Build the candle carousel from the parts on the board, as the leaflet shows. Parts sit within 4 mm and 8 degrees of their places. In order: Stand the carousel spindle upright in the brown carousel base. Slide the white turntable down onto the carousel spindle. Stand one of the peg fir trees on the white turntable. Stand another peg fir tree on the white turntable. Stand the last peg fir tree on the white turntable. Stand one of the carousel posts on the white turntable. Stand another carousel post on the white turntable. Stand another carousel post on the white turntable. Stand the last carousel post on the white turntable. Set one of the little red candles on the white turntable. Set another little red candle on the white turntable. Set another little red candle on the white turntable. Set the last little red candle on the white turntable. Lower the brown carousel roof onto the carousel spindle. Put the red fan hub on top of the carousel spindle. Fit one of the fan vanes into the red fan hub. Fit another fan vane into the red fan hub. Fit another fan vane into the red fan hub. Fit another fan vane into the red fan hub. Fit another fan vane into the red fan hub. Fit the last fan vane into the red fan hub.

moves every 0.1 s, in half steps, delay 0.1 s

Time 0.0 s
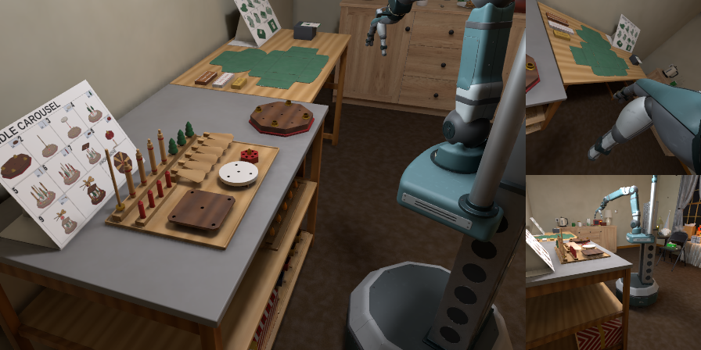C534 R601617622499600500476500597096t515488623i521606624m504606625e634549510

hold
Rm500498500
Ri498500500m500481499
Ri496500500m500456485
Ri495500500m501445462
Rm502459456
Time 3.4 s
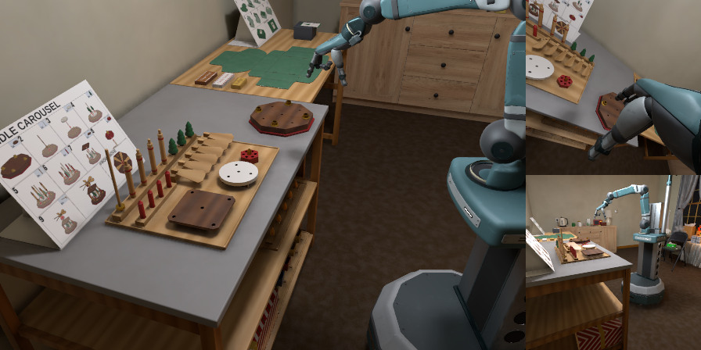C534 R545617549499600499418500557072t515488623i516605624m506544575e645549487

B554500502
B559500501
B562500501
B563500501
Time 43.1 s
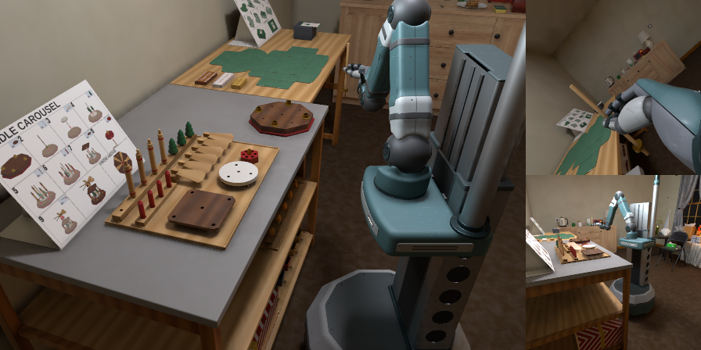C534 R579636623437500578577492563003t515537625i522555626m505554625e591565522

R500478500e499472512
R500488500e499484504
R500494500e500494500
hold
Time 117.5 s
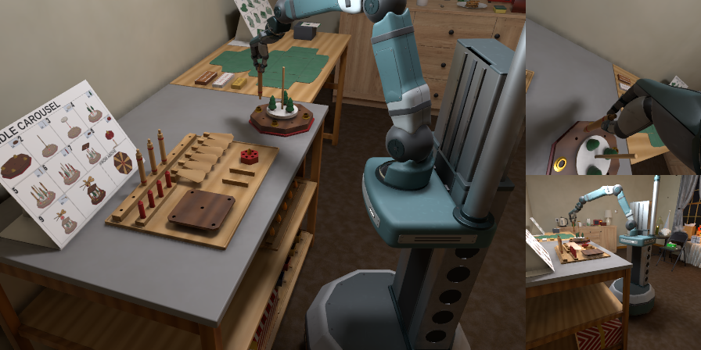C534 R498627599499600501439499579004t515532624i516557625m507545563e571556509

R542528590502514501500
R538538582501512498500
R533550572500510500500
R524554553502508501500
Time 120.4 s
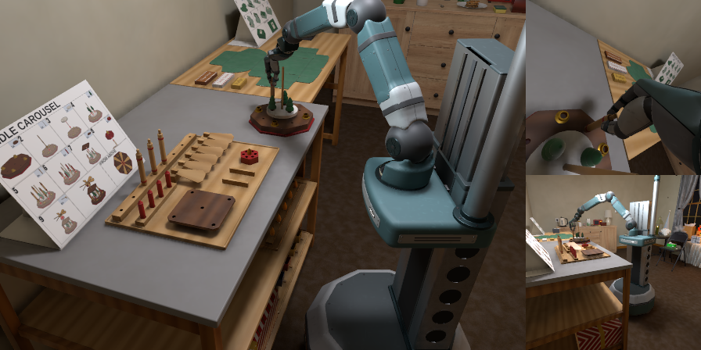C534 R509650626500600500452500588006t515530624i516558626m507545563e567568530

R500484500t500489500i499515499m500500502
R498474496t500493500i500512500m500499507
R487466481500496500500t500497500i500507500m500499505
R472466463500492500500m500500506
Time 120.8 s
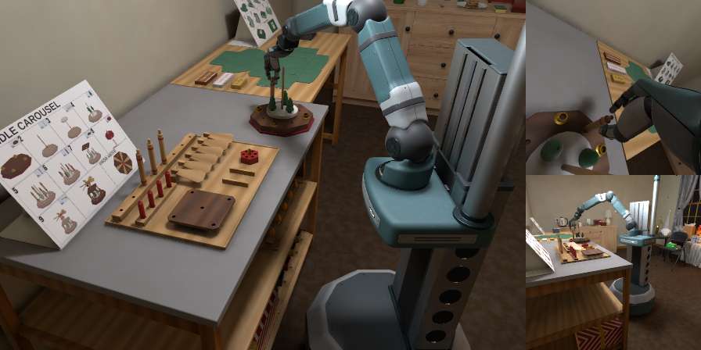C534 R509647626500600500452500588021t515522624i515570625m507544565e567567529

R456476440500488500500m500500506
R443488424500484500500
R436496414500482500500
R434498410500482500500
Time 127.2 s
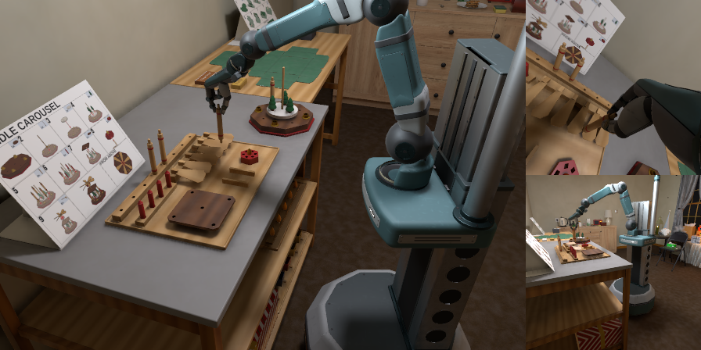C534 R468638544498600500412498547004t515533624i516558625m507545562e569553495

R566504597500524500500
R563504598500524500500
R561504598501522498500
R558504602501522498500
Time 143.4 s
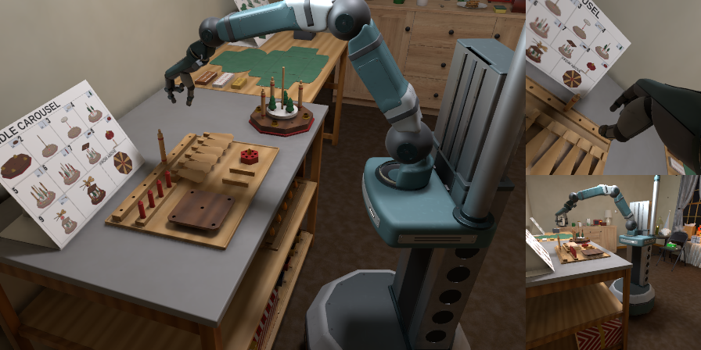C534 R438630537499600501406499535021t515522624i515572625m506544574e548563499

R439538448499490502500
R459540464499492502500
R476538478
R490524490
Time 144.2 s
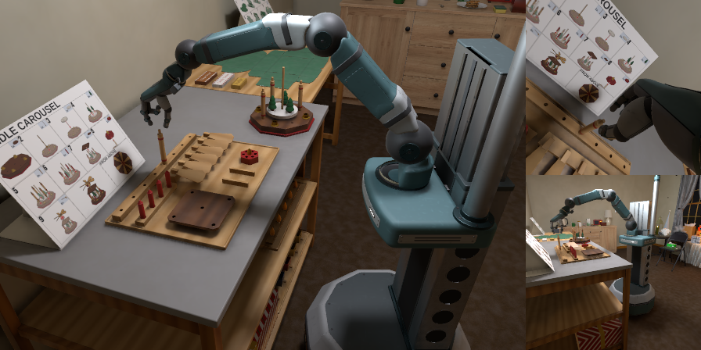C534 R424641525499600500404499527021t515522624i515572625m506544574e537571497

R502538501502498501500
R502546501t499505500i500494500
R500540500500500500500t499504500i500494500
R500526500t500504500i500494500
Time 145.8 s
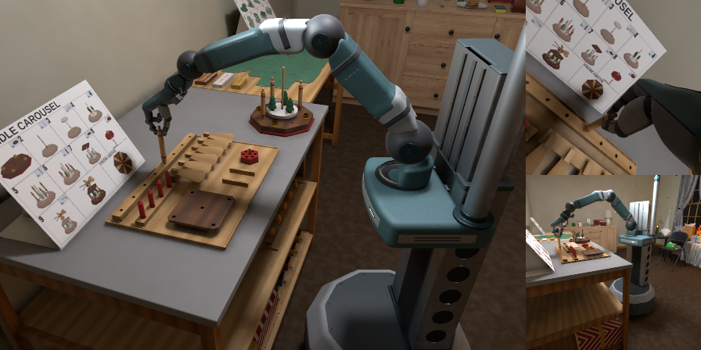C534 R424647525498600501404498526004t515533624i516558626m506544569e536572498

R549458532500508500500i502487495m500500497
R568472542500510500500
R581486552500512500500m500500497
R588496556501514498500
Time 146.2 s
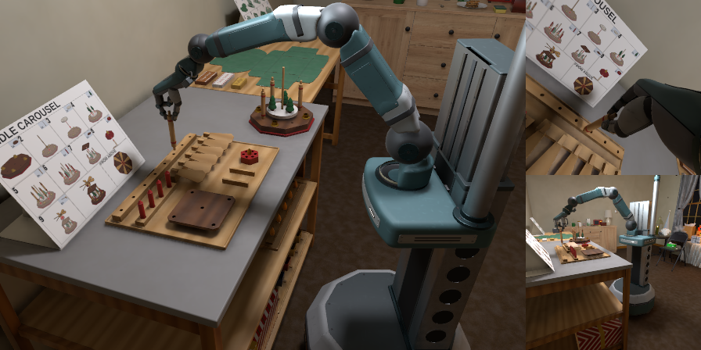C534 R434638531498600501405498532004t515533624i516558626m506544566e545565498

R590502560500516497500t501514496m500500497
R591504561498516499500
R593504562500518500500
R593502562501518498500
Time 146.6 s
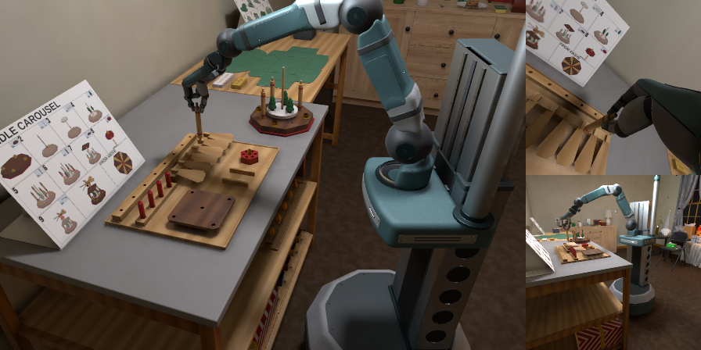C534 R453638543498600501409498542004t515533624i516558625m506545563e557558498

R593502562500518497500
R593504562500520497500
R593504562500520500500
R595502564501520498500
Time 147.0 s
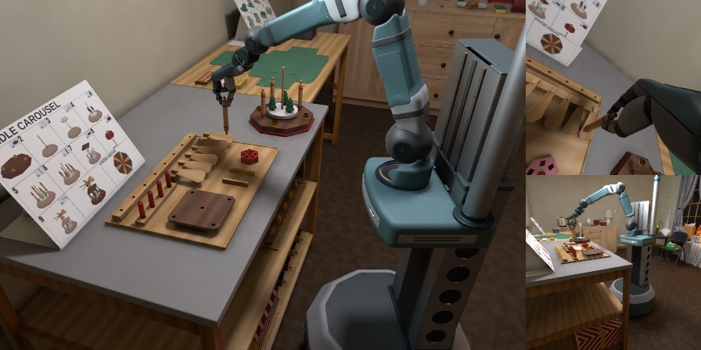C534 R473638556499600501416498555004t515533624i516558625m506544563e568554498

R595502564501522498500
R595504564500522500500
R595504564501522498500
R595502564501522498500
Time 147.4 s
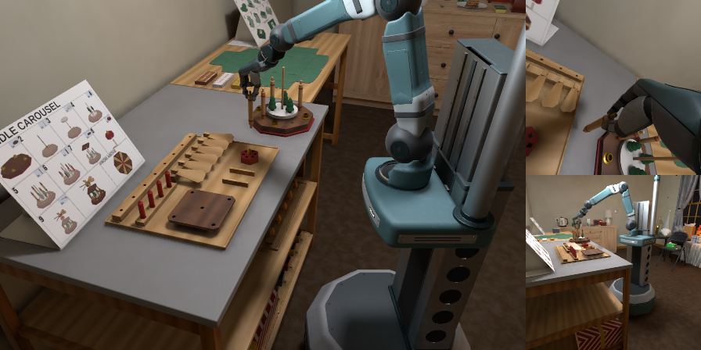C534 R492639569498600501426498568004t515533624i516558625m506544563e576551497

R596504565501524498500
R597504563500524500500
R591506561500524500500
R585510557500522497500
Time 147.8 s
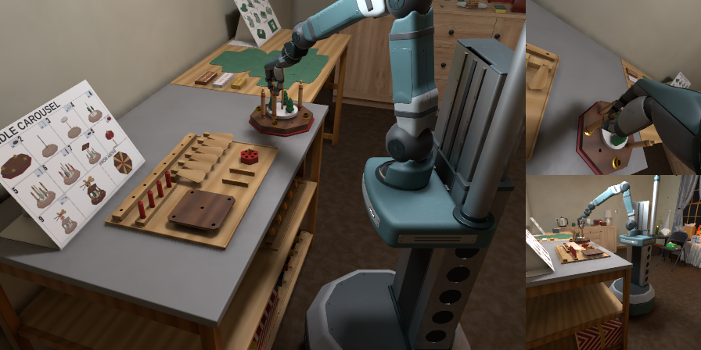C534 R512640582499600502439498580004t515533624i516558625m506544563e582550496

R565518543500516497500
R542522527501510498500
R521516515
hold
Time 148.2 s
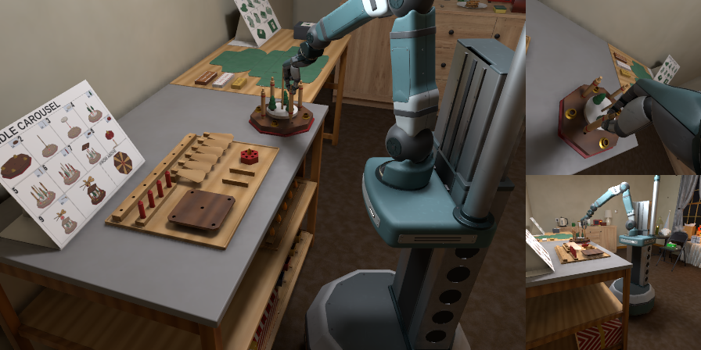C534 R526643590500600501450499586004t515533624i516558625m506544563e583551499

R503500502
hold
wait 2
R500502500
R500506500499502502500
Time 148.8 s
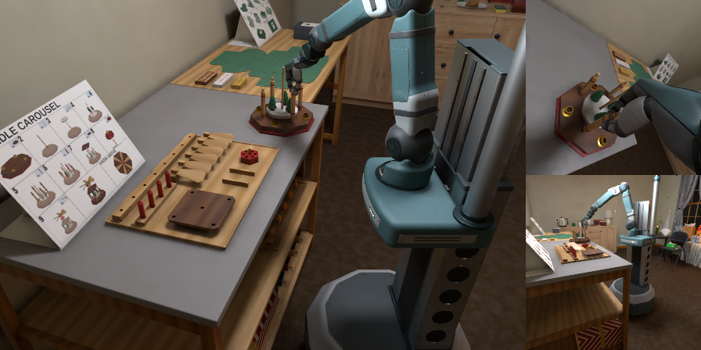C534 R527644591500600502450498587004t515533624i516558625m506544563e583551499

R500508500500504503500
R500510500
R500512500500500500500
R500512500
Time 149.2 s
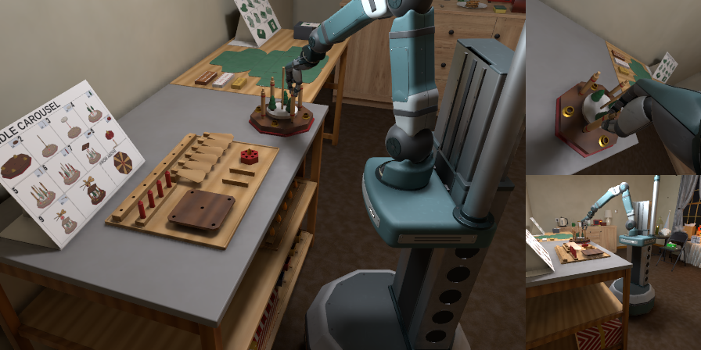C534 R527646591498600502451498587004t515533624i516558625m506544563e583551500

R500512500
R500510500
R500510500
R500512500
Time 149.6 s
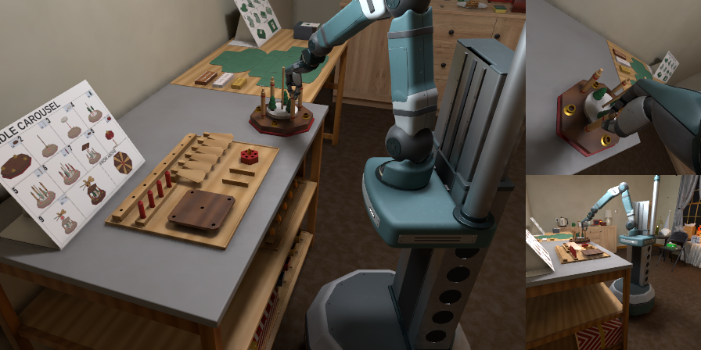C534 R527648591499600502451498587004t515533624i516558625m506544563e582551501

hold
hold
R500500500
hold
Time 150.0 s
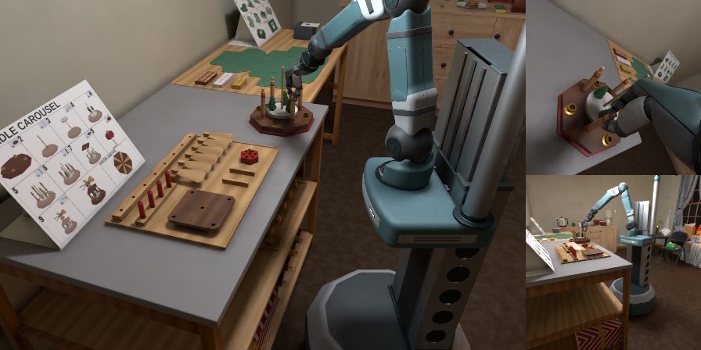C534 R527650591499600502451498587004t515533624i516558625m506544563e582552502

Rt502514496m500501500
Rt501508498i501493498
Rt500501500i500499500m500499500
R500498500t500498500i500502500m500499500
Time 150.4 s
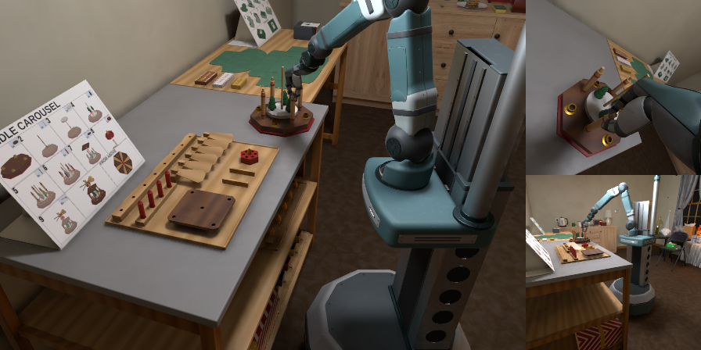C534 R527650591499600502451498587004t516533624i516558626m506545563e581552502

Rt500496500i500504500
R500492500t500491499i500510499m500500502
R500480500t500491500i500511500m500500504
R495472494500498500500t500495500i500507500m500499504
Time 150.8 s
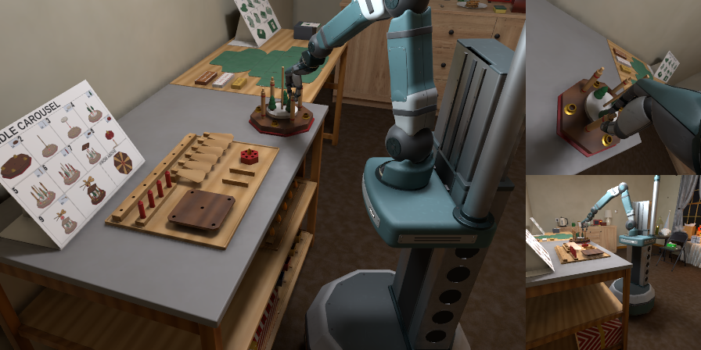C534 R527649591499600502451498587011t515528624i516563626m506544563e582551501

R483470479500494500500m500499507
R467474460500490500500m500500507
R451484441500484500500i499500500m500500506
R439496426500478500500m500500502
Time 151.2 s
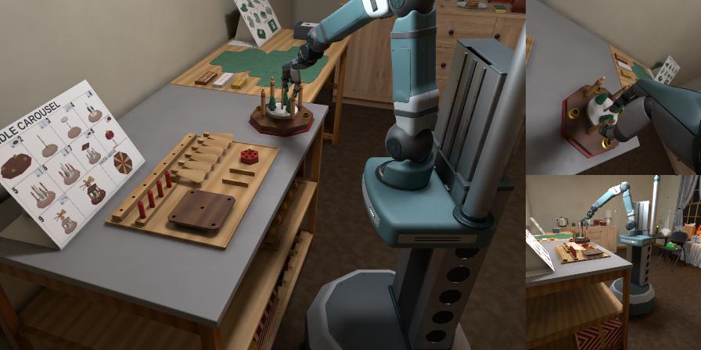C534 R523643587499600502448498585019t515523624i516570626m506543571e583550497

R432504416500476500500m500500502
R429504414500476500500
R427504413497474500500
R427504413497474500500
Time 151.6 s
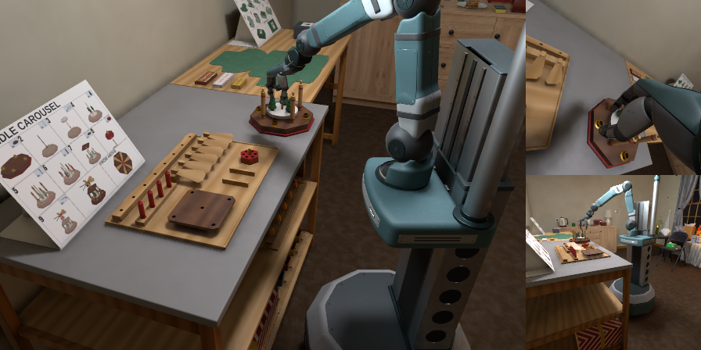C534 R510643570499600502434498575019t515523624i515571626m506543574e584549492

R425504411499474502500
R425504411499474502500
R426506410499474502500
R426506410499474502500
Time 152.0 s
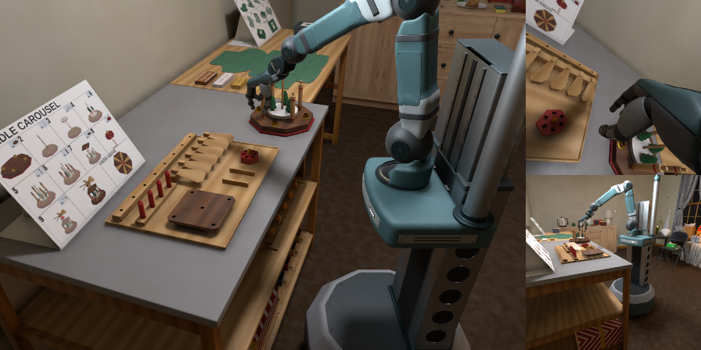C534 R497644554499600502422498562019t515523624i515571626m506543574e582549490

R426504410499474502500
R426504410499474502500
R426504410499476502500
R426506410498476499500
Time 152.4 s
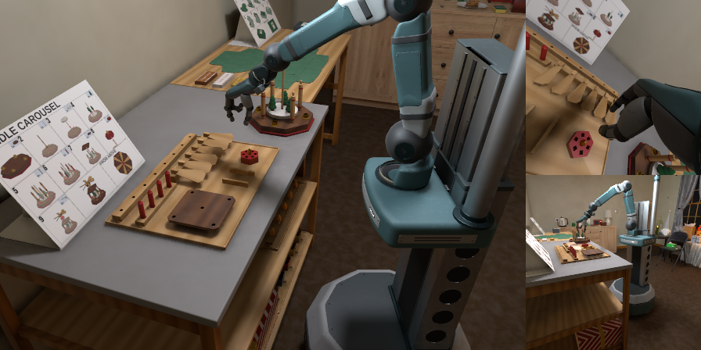C534 R480645534498600501410498544019t515523624i515571626m506543574e578550489

R426504410498476499500
R428504408499478502500
R429506409499480502500
R428506408499480502500
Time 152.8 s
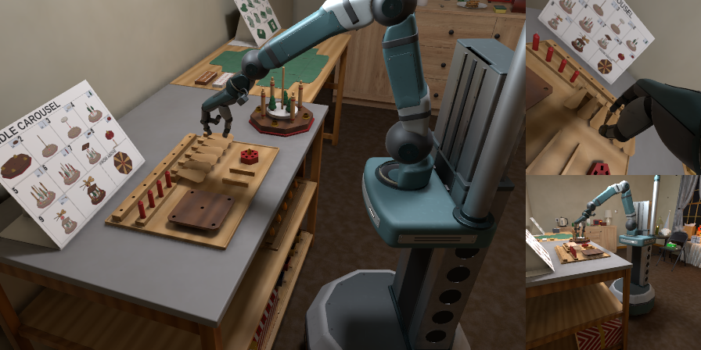C534 R465646516499600501404499528019t515523624i515571626m506543574e569552489

R428504408499480502500
R429504409499480502500
R430504412499482502500
R428506411499482502500
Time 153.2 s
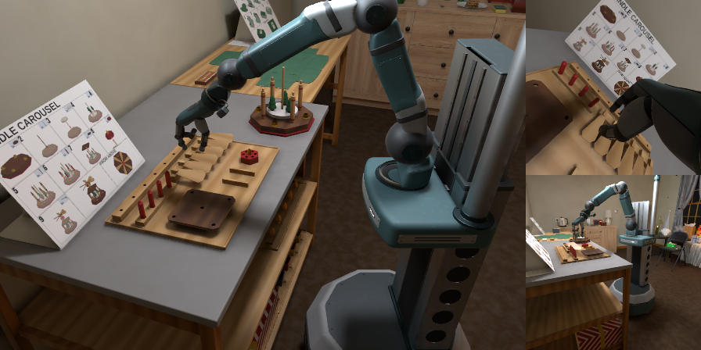C534 R450646497498600500401498513019t515523624i515571626m506543574e559556486

R429506409499482502500
R432506412500484500500
R435508415499486502500
R438516421499486502500
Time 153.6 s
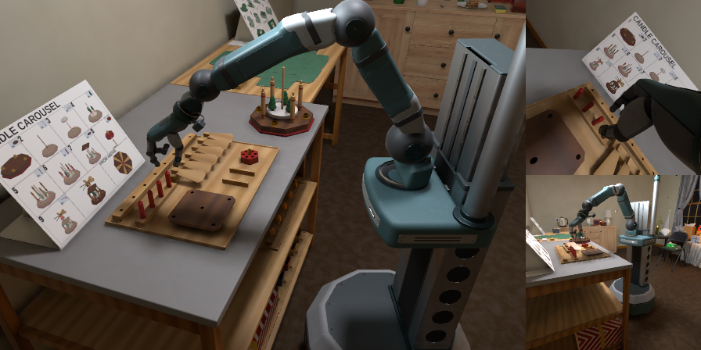C534 R435648479499600500400499500019t515523624i515571626m506543574e547562482

R443526428499488502500
R455534442499492502500
R472538463499494502500
R488532482
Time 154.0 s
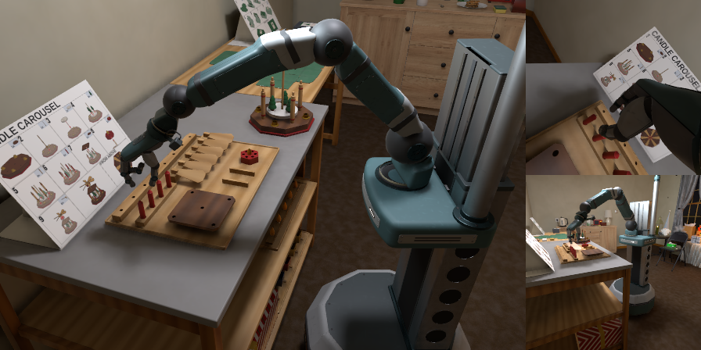C534 R423653464499600500400499492019t515523624i515571626m506543574e535571477

R496518495
hold
hold
R500520500t500505500i500494500
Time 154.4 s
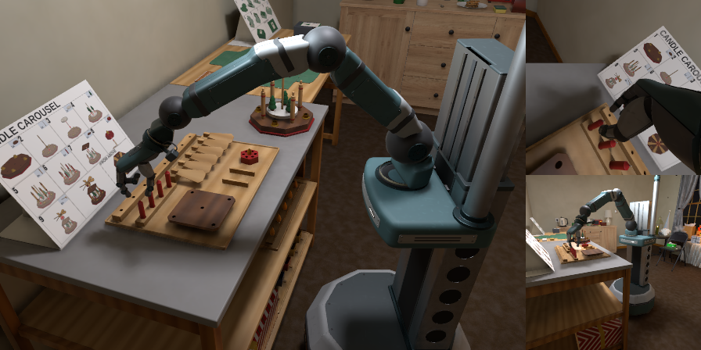C534 R421657461498600500400498490019t515523624i515571626m506543574e533573476

R500540500
R502546501t500505500i500494500
R502540501500500500500t500504500i501494500
R502524501t500504500i501494500
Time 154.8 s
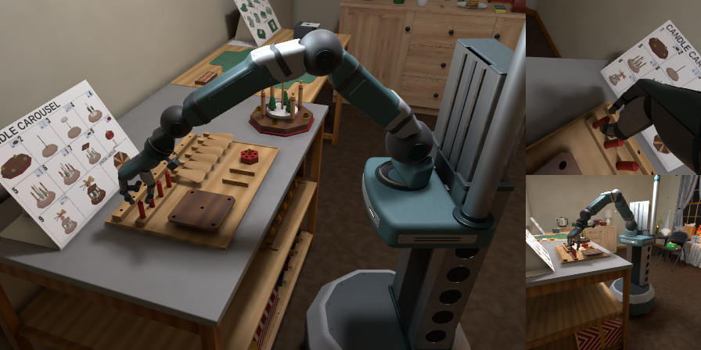C534 R422664461498600500400498490012t515528624i515565626m506543574e531575476

Rt500504500i501494500
R500500500t500504500i501494500
Rt499504500i500494500
Rt500502500i500497499
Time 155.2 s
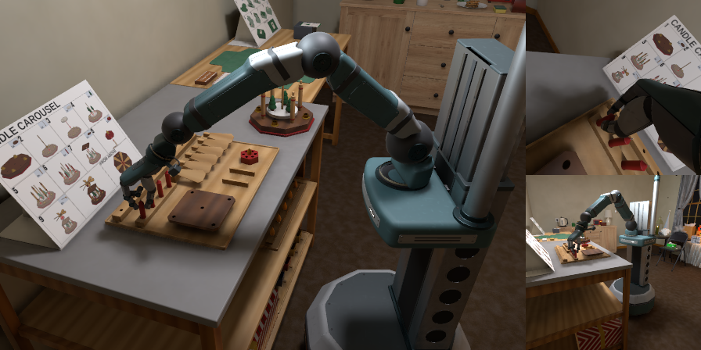C534 R422667461498600500400498490004t516532625i516559626m506543575e530576476

Rt501507498i501492497m500500498
Rt501512496i502488495m500500497
Rt501514495i502487495m500500497
R500496500t501515495i502486495m500500497
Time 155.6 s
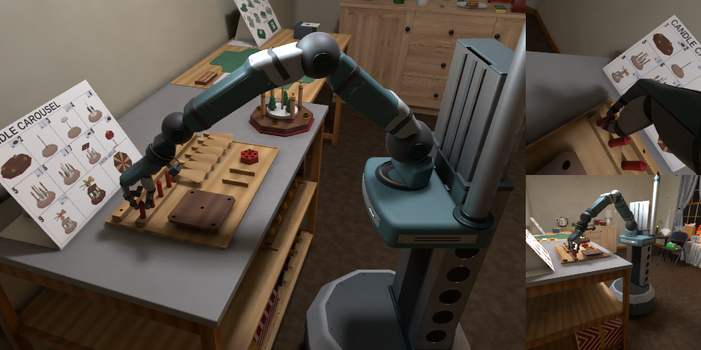C534 R422667461498600500400498490002t515533625i516556626m506543573e530576476

R500478500t502514496m500500497
R500458503m500500497
R504440508500502500500m500500497
R507428517
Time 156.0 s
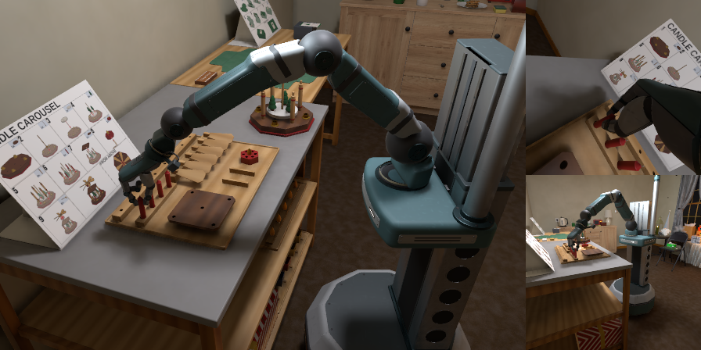C534 R422663461498600500400498490002t515533624i516556626m506544569e531575476

R516424536500506500500m500500497
R527428555500510500500
R535442573500512500500m500500497
R541456585501514498500
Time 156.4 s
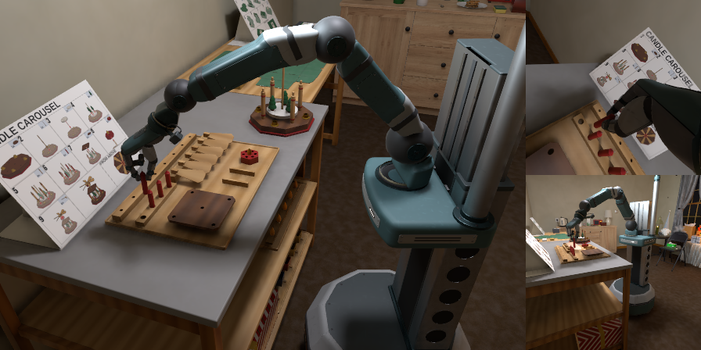C534 R425647469498600500400498495002t515533624i516556626m506544566e539567479

R545468592501516498500
R547474596500518500500m500501498
R546482598500518500500
R546488602501518498500
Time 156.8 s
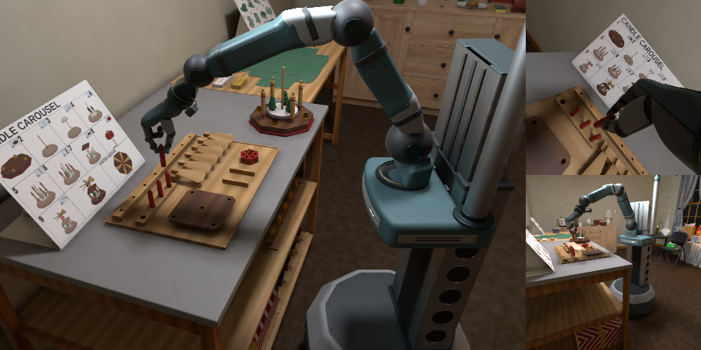C534 R435639488498600500400498507002t515533624i516556626m507544564e549560485

R549492605501520498500
R551494606500520500500
R551496606501522498500
R551496606501522498500
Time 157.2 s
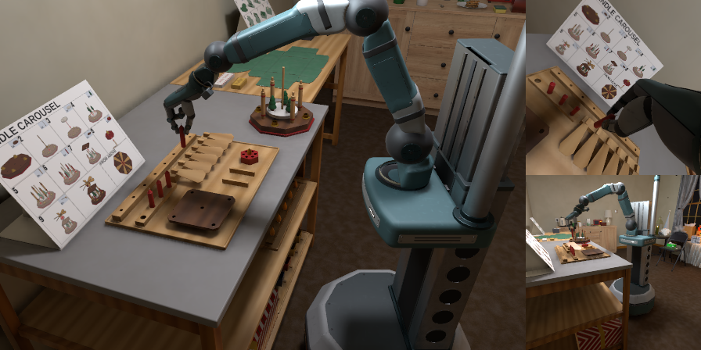C534 R445637509498600500402498521003t515533624i516556626m507545563e557557489

R551496606501522498500
R549496608500522500500
R549498608500522500500
R551496606501522498500
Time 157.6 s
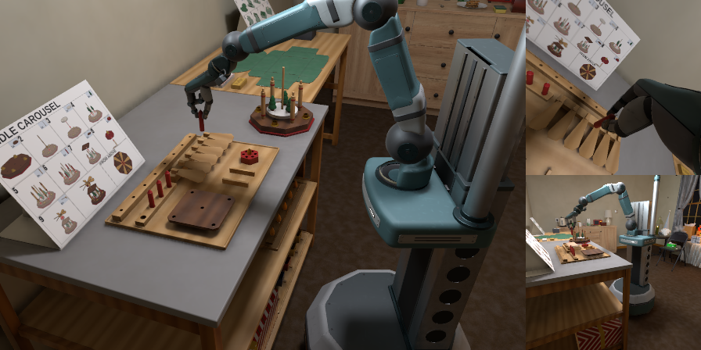C534 R456636532498600500407498537003t515533624i516556626m507545563e562555494

R552496607501522498500
R552496607502522501500
R552496607502522501500
R552496607501522498500
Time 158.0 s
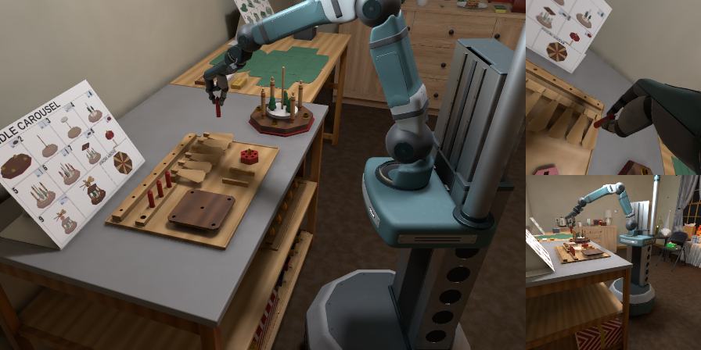C534 R466636554498600501415498552003t515533624i516556626m507545563e565555498

R552498607501522498500
R552500604500520500500
R553502603500520500500
R552504604500520500500
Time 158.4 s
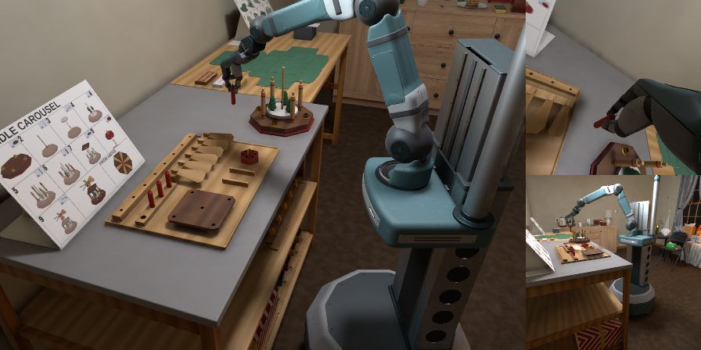C534 R477635576499600501424498566003t515533624i516556626m507545563e566556505

R551512601502518501500
R551518599503518500500
R549528595500516500500
R546540588500516500500
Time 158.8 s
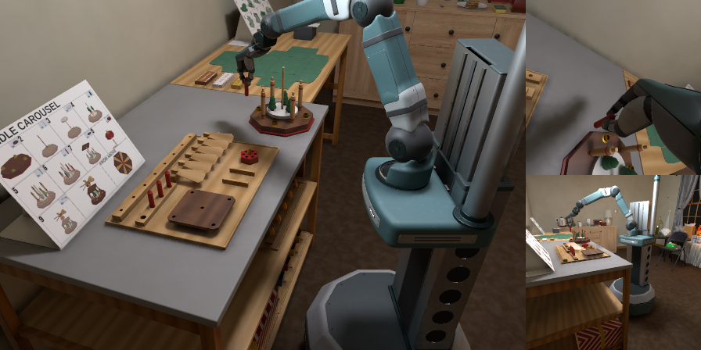C534 R487637597499600501435498576003t515533624i516556626m507545563e565560514

R540556576502512501500
R532568559502510501500
R519566535
R510552517500502500500
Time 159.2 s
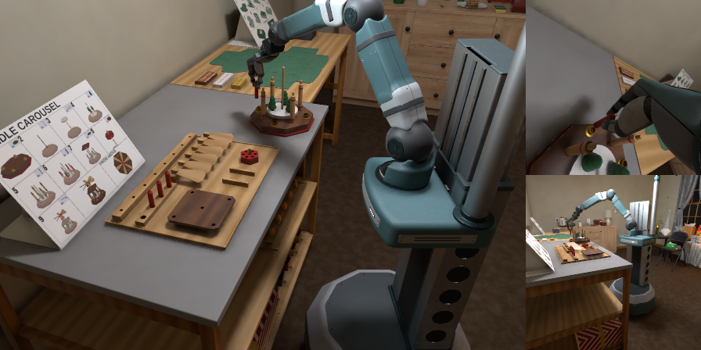C534 R495649614499600501443498582003t515533624i516556626m507545563e563566524

R504528505
hold
R503500500
hold
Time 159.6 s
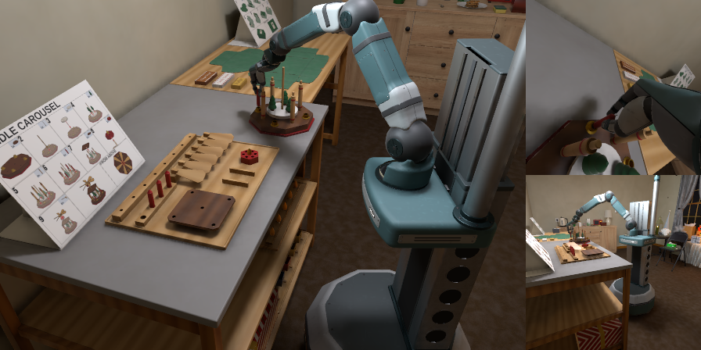C534 R496656616499600501444498583003t515533624i516556626m507545563e562568527

R500500500
R499504502500502500500
R500506503497502500500
R502508501
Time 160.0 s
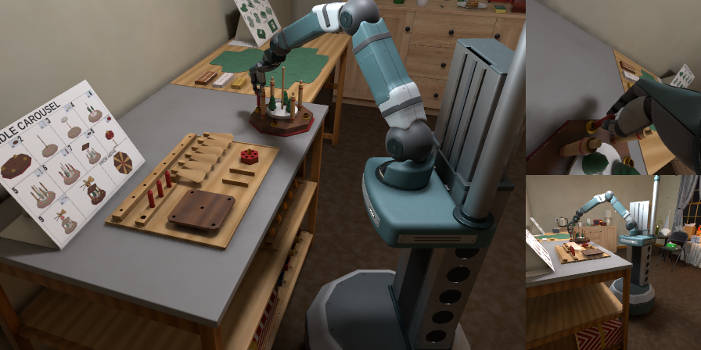C534 R496656616499600501444498583003t515533624i516556626m507545563e562568527

R500510500
R500512500
R500512500
R500512500
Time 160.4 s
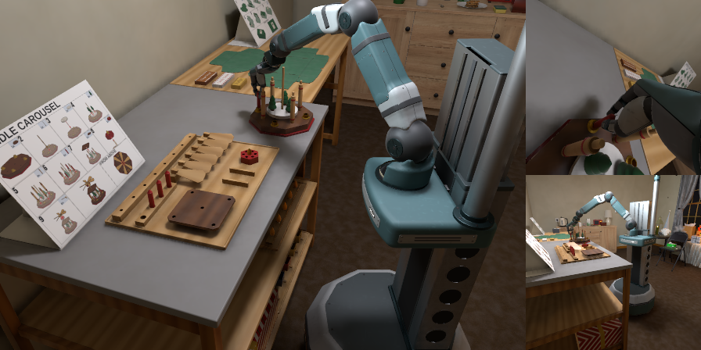C534 R496659616499600500445499583003t515533624i516556626m507545563e561569528

R500510500
R500510500
R500510500
hold
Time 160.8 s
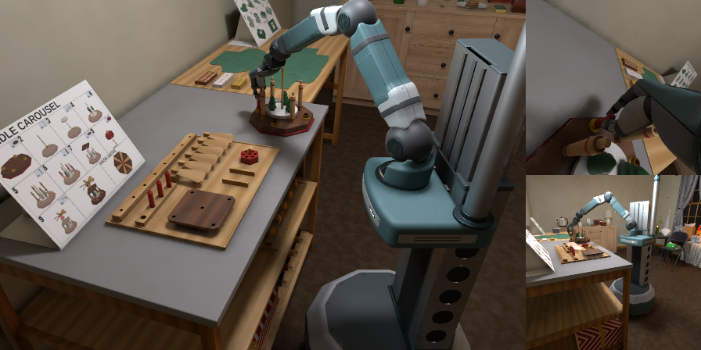C534 R496661616499600500445499583003t515533624i516556626m507545563e561570529

Rt503514495i502487495
hold
hold
Rt502511497i502489496
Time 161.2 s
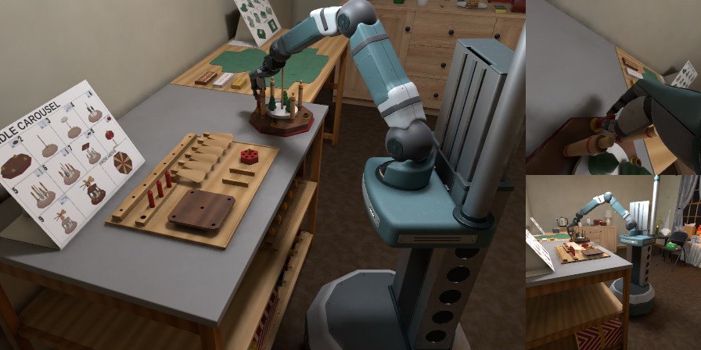C534 R496662616499600500445499583002t516533624i516556626m507545563e561570529

R500498500t501504499i501496499
Rt500499500i500501500
R500494500t500497500i500503500
R500482500t500496500i499505500
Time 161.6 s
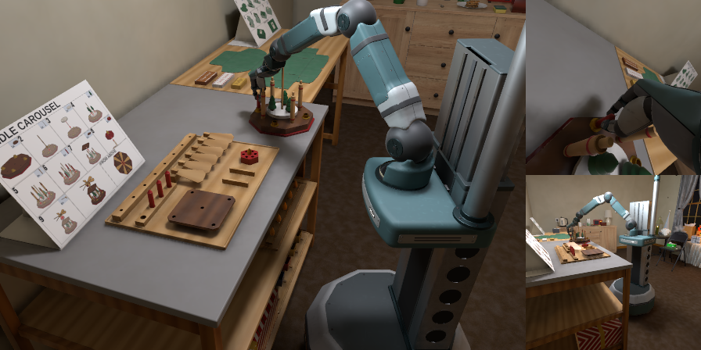C534 R496662616499600500445499583004t516532624i516557626m507545563e561570529

R500466497t500488500i499514499m500500502
R497446491t500492500i499512499m500499507
R491428482500496500500t500496500i500507500m500499505
R480426462500492500500m500500506
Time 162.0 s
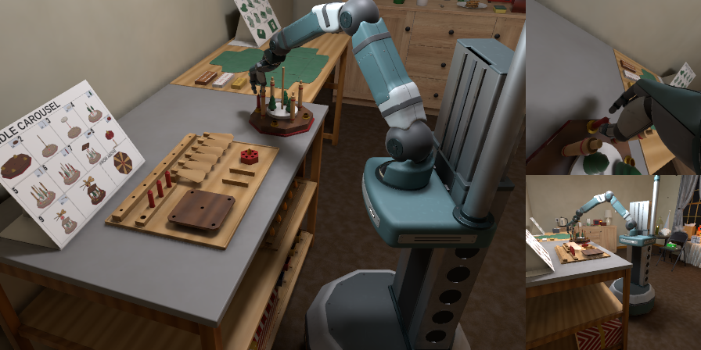C534 R496656616499600500444499583016t515524624i515566625m507545564e562568526

R469432439500490500500m500500506
R460446424500486500500
R456460413500484500500m500500502
R452472408500482500500m500500501
